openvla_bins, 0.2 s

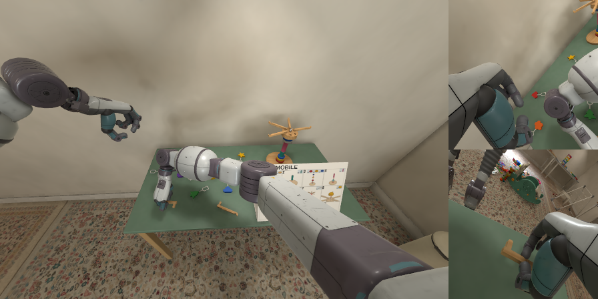R -299 276 780, -12 72 68, -22 65 -73, 0, tips 24 43 132, 28 70 135, 9 54 81. L -353 -55 557, -1 72 69, -35 65 -68, 8, tips 24 -38 133, 26 -78 135, 9 -54 92. Base. Head -2 43. Camera 788, 0 -73 -69

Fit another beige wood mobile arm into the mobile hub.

152 112 126 138 166 156 0 128 128 128 128 128 128 128 129 127 128 128 128 128 128 128 16 128 128 128 128 128 128 128 128 128 128 128 128 128 128
